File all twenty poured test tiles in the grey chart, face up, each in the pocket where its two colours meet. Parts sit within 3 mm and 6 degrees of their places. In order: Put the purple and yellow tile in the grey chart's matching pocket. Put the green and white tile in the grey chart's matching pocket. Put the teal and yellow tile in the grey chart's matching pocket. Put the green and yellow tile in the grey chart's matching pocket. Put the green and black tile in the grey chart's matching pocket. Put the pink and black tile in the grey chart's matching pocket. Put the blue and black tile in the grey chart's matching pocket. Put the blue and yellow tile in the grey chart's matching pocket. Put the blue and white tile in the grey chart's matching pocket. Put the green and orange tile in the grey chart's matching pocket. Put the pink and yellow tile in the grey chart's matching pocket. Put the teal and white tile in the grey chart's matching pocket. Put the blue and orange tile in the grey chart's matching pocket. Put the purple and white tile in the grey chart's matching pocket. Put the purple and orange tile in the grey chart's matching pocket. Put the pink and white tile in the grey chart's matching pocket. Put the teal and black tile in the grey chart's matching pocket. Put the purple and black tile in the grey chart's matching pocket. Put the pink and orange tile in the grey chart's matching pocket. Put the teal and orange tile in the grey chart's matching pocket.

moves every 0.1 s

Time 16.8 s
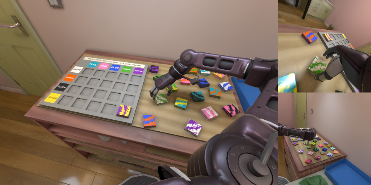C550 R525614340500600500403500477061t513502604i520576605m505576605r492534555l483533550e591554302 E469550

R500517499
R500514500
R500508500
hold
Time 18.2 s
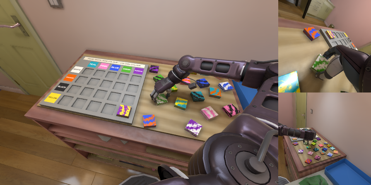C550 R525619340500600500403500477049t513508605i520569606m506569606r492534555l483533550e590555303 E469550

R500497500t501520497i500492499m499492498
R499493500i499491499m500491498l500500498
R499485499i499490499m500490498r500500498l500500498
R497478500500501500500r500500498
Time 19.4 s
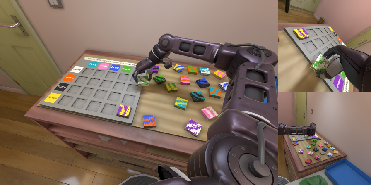C550 R501604360500600499400500499047t513509605i520569605m505569605r492534548l482535543e573553319 E469550

R454502536501513500500r499501499
R454504536501512500500
R459508532501511500500
R465509527501509500500
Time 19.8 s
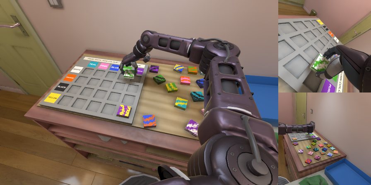C550 R485605373501600499401501514047t513509605i520569605m505569605r491535548l482535543e555554327 E469550

R474511520501507500500
R481512514501505500500e473490507
R489511508501504500500
R495507505
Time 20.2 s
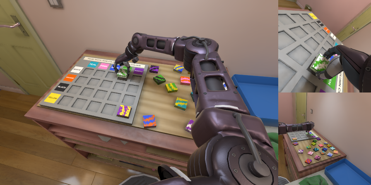C550 R477610380501600499402501522047t513509605i520569605m505569605r491535548l482535543e544553330 E469549

R498505500
hold
R500500499501500500500
hold
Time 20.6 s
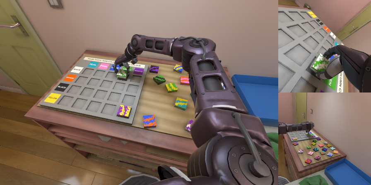C550 R476611381500600500403500523047t513509605i520569605m505569605r491535548l482535543e543553330 E469550

hold
R500504499
R500509499
R500511499
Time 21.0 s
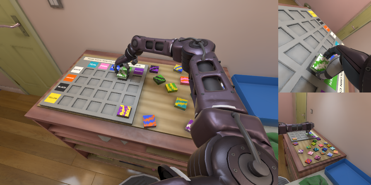C550 R476613381500600500403500523047t513509605i520569605m505569605r491535548l482535543e543554330 E469550

R500509499
R500505499
R500504498
hold
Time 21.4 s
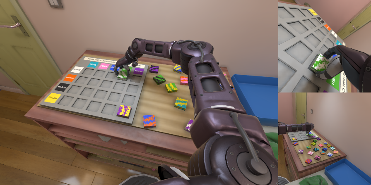C550 R476615381500600500403500523047t513509604i520568605m505568605r491535548l482535543e542556331 E469550

hold
hold
R500502500t500510499i500496499m500496499
R500503500t499500500i500499500m500499500
Rt500498500i500502500m500502500
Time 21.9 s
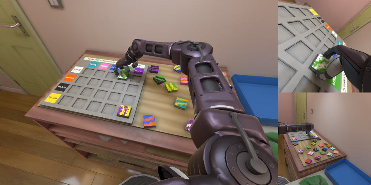C550 R476616381500600500403500523049t513507604i520569605m505569605r491535548l482535543e542556331 E469550

Rt500496500i500504500m500504500
R500499499t500494500i500507500m500508500r500500501l500500501
R499496498i500508500m500508500l500498504
R499489498t500498500i500507500m500507500r500499505l500499503
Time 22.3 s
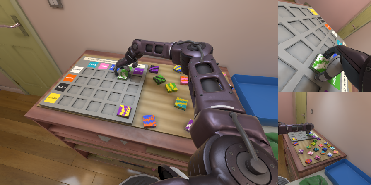C550 R476616381500600500403500523062t513502604i520576605m505576605r491535549l482534545e543556330 E469550

R501481497i500502500m500502500r500499504l501498503
R512476491i500499500m500499500l501499504
R524476484500502501500r500500502
R537482476500503500500e547483486
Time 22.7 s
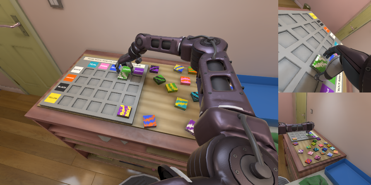C550 R482608377500600500403500524062t513502604i520577605m505577605r491534553l482532549e550552329 E469549

R544487471500504500500r500500502e554486480
R547491468499504500500l500500501e554491476
R548494467499504500500r500500502
R549497467499504500500
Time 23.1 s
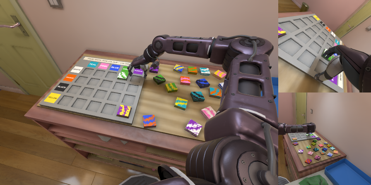C550 R500604366500600500404500529062t513502604i520576605m505576605r491534555l482532550e570548320 E469549

R549499468500504500500
R549499468500503500500
R548500468499503499500
R549502468499504499500
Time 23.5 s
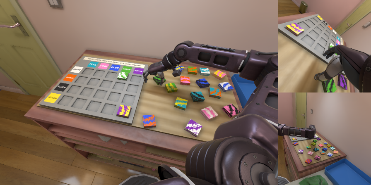C550 R518604353500600500406500534062t513502604i520576605m505576605r492534556l482532550e588552305 E469550

R548503469499504499500
R549505468500504500500
R547506469500504500500e526517448
R543508472e520517452
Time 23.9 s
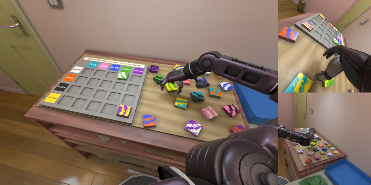C550 R537606342500600501408499539062t513502604i520576605m505576605r492534556l482532550e600557286 E469549

R535509476499503499500e514514459
R527511482
R519511487499502500500
R512510492
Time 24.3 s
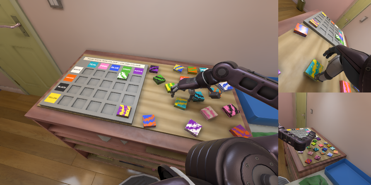C550 R547611335500600500409500542062t513502604i520576605m505576605r492534556l482532550e604561273 E469550

R506508496
R502505499
hold
hold
hold
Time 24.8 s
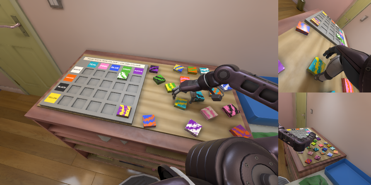C550 R549612334500600500409500542062t513502604i520576605m505576605r492534556l482532550e605562271 E469550

R498507500
R498514500
R499517500
R499514500
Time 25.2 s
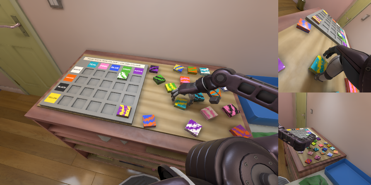C550 R549617334500600500409500542062t513502604i520576605m505576605r492534556l482532550e604562271 E469550

R499508499
R499503499
hold
hold
R499501500t500512500i500488500m500488500
